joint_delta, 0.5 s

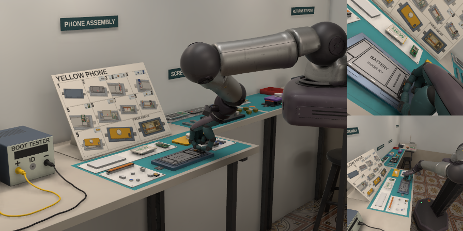R joints -35 96 -58 123 155 60 -90, 429 -154 13, -1 -1 -100, 92 -40 0, 0, tips 18 37 105, 20 51 106, 6 44 73, -10 40 65, -21 39 59. Torso joints 820. Camera 58 1382 525, 28 -93 -24, -96 -29 0

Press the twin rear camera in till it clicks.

R494493510497506468519500t500504502i499500501m499500501r500500502l500500501
